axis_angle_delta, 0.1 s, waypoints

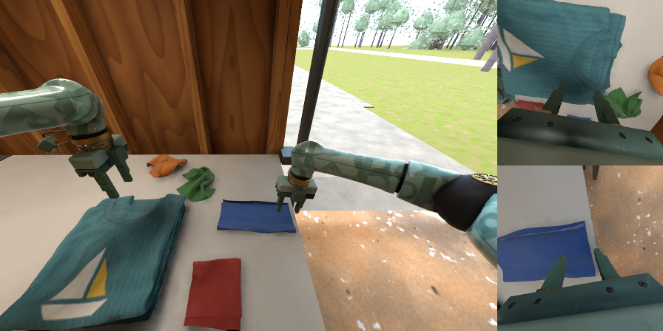R 577 -132 862, 0 11 -99, 0 -99 -11, 51. L 527 335 1010, 1 1 -100, 100 0 1, 52. Base. Head 0 36. Camera 183 0 1319, 81 0 -58, 0 -100 0

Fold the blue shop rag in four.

right position: -0.1 0.0 -1.7; rotation: -0.15 0.53 -0.84 0.1
left position: 0.0 0.0 0.0; rotation: -0.99 0.10 0.00 0.3
base: 0.0 0.0 0.0
head: 0.0 0.6
